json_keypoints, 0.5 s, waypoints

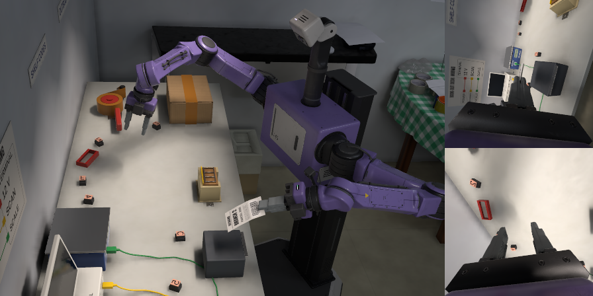R 609 -215 1025, 20 -8 -98, -81 55 -21, 50. L 437 350 1071, 73 -55 -40, -39 14 -91, 0. Base. Camera 1060 1201 1971, -40 -72 -57, -89 45 7
{"right": {"points": [584.5, -205.8, 1142.1, 637.0, -234.4, 1032.3, 580.2, -195.9, 1017.6]}, "left": {"points": [349.4, 416.0, 1119.3, 433.6, 351.5, 1062.3, 441.3, 348.6, 1080.6]}, "base": [0.0, 0.0, 0.000]}

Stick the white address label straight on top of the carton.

{"right": {"points": [583.7, -199.6, 1140.7, 637.9, -226.9, 1031.4, 581.7, -187.6, 1016.2]}, "left": {"points": [349.5, 415.5, 1123.7, 433.7, 350.7, 1067.0, 441.4, 347.8, 1085.4]}, "base": [0.1, 0.0, 0.000]}
